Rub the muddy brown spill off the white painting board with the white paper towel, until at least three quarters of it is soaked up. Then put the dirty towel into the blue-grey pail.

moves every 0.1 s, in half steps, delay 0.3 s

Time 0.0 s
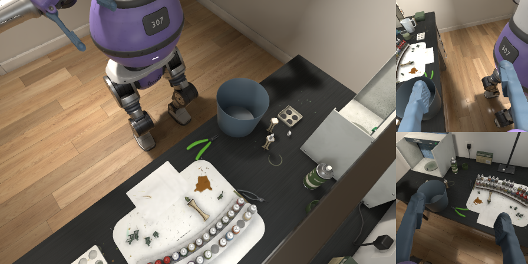C560 R444592367577554467445532423100e339611375 L532610447424546454443487582100e568638532

hold
R504510495500500503500
R509524487501502506496
R520546473501504508500
R529570460502508514496
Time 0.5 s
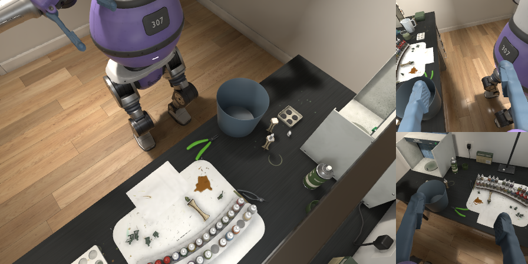C560 R444592366577554467445532423100e339611375 L532610448424546454443487582100e568638532

R535586451503510517500
R538592448501510518497
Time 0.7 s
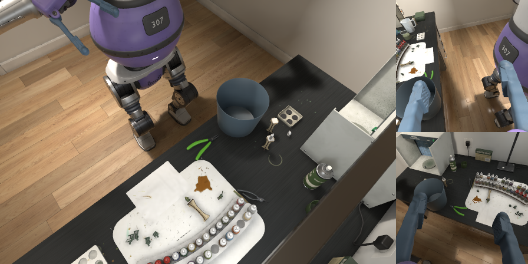C560 R446595365576556467443530423096e340612374 L532610448424546454443487581100e568638532

R536592447501508518500
R535592449503508520497
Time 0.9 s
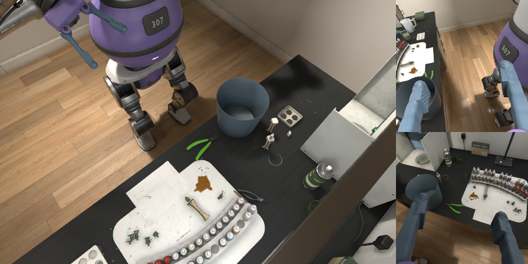C560 R449604360571561465439528426092e343614372 L532610447424546454443487581100e568638532

R533592448503510520500
R530594445501510518497
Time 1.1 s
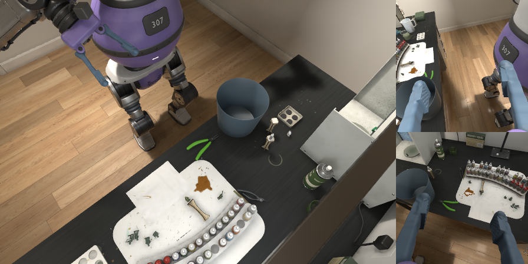C560 R454614354565566463435524428089e348618369 L532610447424546454443487581100e568638532

R526592444501510516500
R521594444502508514497
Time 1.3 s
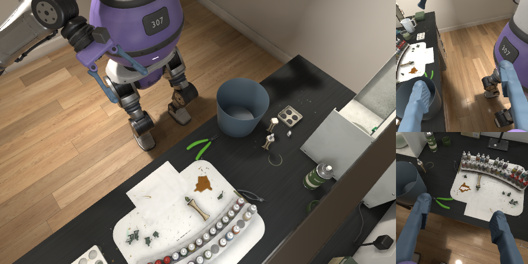C560 R457625348559571462431520430086e353622367 L532610447424546454443487581100e568638532

R520592443502508514500
R518594441502508511497
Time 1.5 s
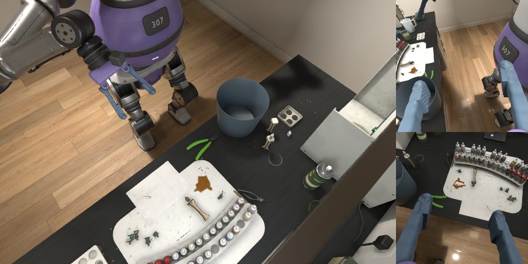C560 R461635342553575461428516433083e358626365 L532610447424546454443487581100e568638532

R516592440500508510500
R512592439500508510497
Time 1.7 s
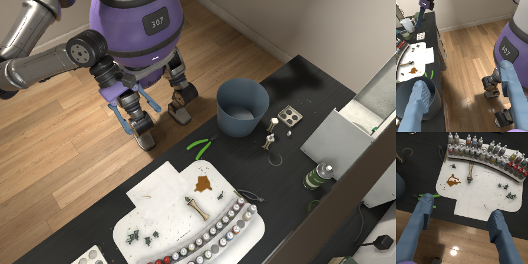C560 R463645336547579460425512435080e362630364 L532610447424546454443487581100e568638532

R510592438501508508500
R509594440501508508497
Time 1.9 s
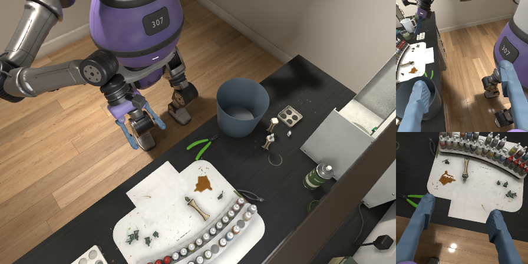C560 R465656330543581460423509437077e365634364 L532610447424546454443487581100e568638532

R509592440500508510500e538522498
R511588441500508510500
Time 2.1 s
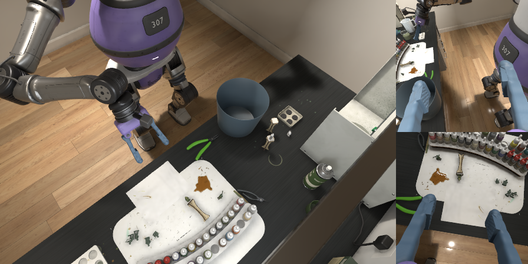C560 R467666323538583459421507439074e369637364 L532610447424546454443487581100e568638532

R508572451501506508500
R505550466501504506500
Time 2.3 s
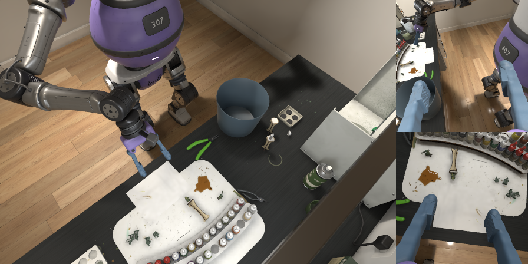C560 R468676317534584458419504442071e373640364 L532610447424546454443487581100e568638532

R501526478
hold
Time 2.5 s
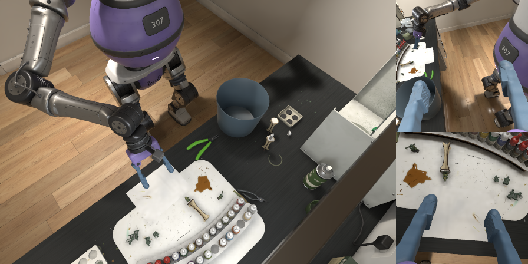C560 R469686311530586458417501444071e378643364 L532610447424546454443487581100e568638532

hold
hold
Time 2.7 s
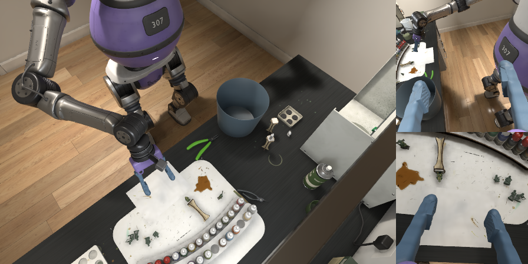C560 R470691308527587458417500445071e381644364 L532610447424546454443487581100e568638532

hold
R502514497
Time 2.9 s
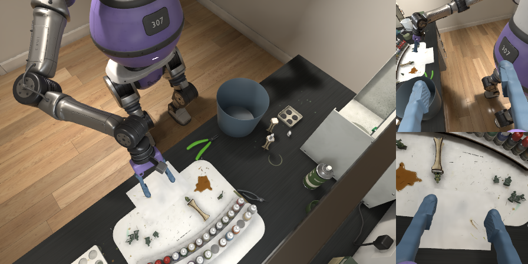C560 R470691307528586458417500445071e382645364 L532610447424546454443487581100e568638532

R505532494
R510556490498500499500
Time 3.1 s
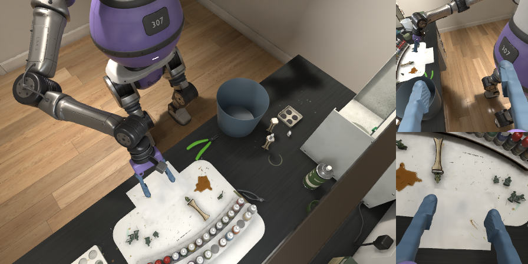C560 R470691307528586458417500445071e382645364 L532610447424546454443487581100e568638532

R512572484
R511572485498500499500
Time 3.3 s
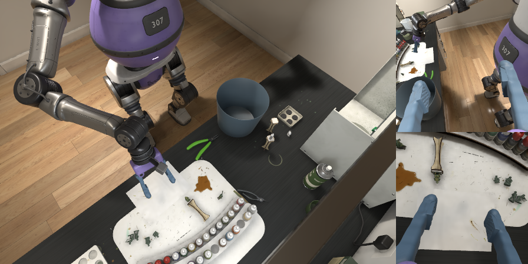C560 R470693307528586458417500445071e382645365 L532610448424546454443487581100e568638532

R508560489
R505544496498500499500
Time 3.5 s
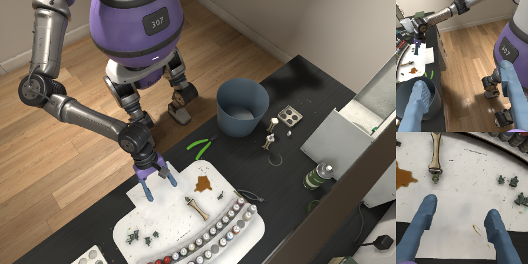C560 R471700305528586457417500445071e384647365 L532610447424546454443487581100e568638532

R501530498
R500524500
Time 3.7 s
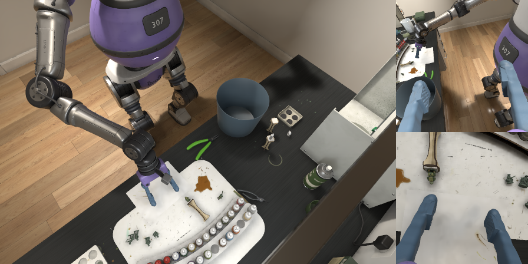C560 R472707304528586457417500445071e387650366 L532610447424546454443487581100e568638532

R500520500500500500485
R499514502
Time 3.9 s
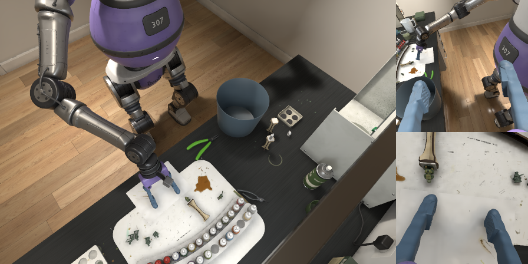C560 R473712303529586457417500445071e389652367 L532610447424546454443487581100e568638532

R498514503500500500490
R498514503502500501490
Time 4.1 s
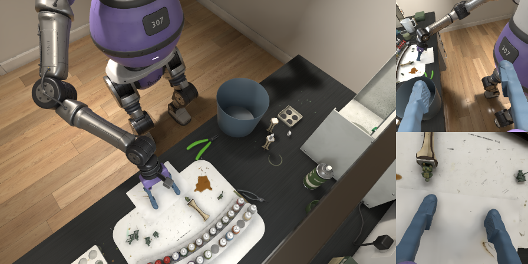C560 R473714303529585456417500445071e389653368 L532610448424546454443487581100e568638532

R496516505502500501490
R496514505502500501490
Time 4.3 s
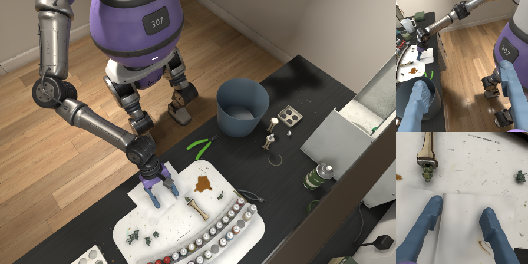C560 R473714303529585456417500445056e389653368 L532610448424546454443487582100e568638532

R495516504502500501490
R495516504503500502490
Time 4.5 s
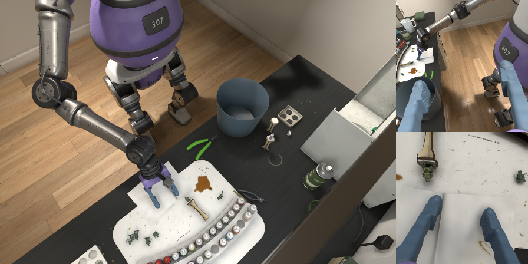C560 R473714303529585456417500445060e389653368 L532610448424546454443487582100e568638532

R494516505503500502490
R494514505502500501490
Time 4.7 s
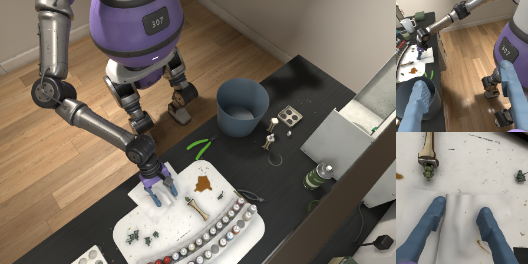C560 R473713304529585456417500445048e389653368 L532610448424546454443487582100e568638532

R495514504502500501490
R495514504503502502490
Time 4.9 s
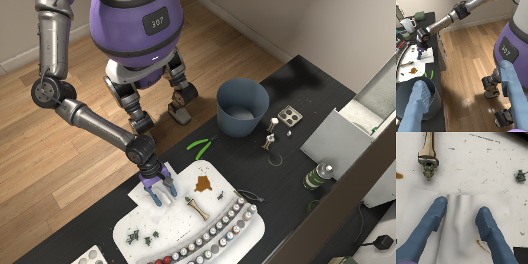C560 R473714304529585456417500445038e389653368 L532610448424546454443487582100e568638532

R498514503502500501490
R498514503502500501490
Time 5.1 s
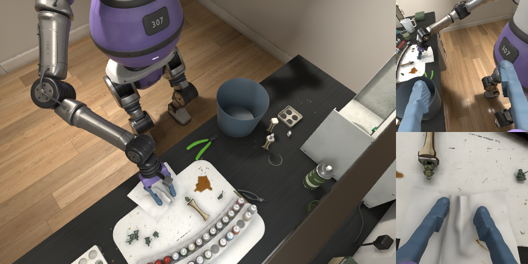C560 R472714304529585456417500445036e388653368 L532610448424546454443487581100e568638532

R496512502502500501490
R497512500502500501491
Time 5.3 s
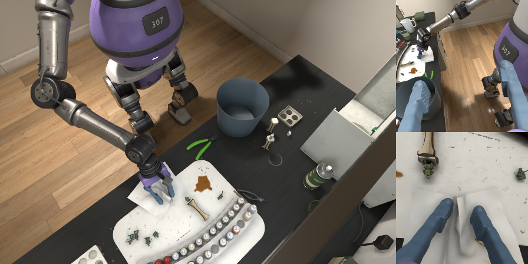C560 R472714304529585456416500445023e388653368 L532610448424546454443487582100e568638532

R499510502502500501495
R499510502
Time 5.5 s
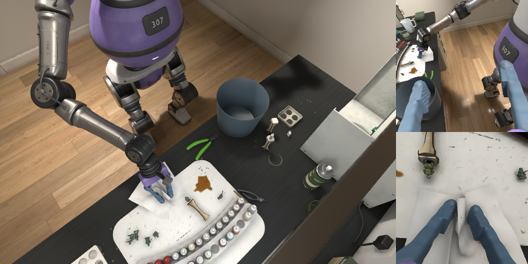C560 R472714304529585456417500445013e388653368 L532610448424546454443487582100e568638532

hold
hold
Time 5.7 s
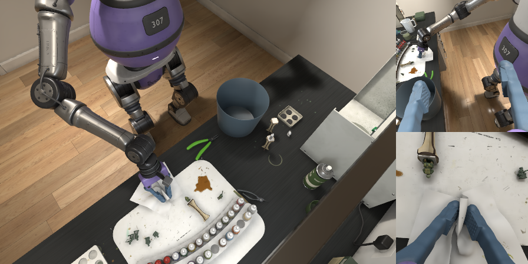C560 R472714304529585456417500445003e388653368 L532610448424546454443487582100e568638532

R500498503
R502482504
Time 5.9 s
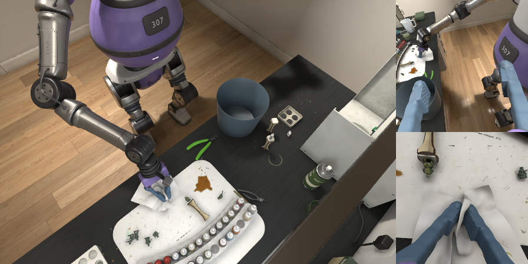C560 R472714304529585456417500445002e388653368 L532610448424546454443487582100e568638532

R509456504
R519438509
